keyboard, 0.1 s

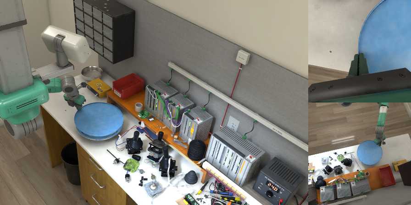R -341 1187 1378, 13 95 28, 91 0 -42, 2. Camera 2050, 5 63 78, 100 -8 0

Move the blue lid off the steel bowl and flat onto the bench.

> a9 w6 q2 x2
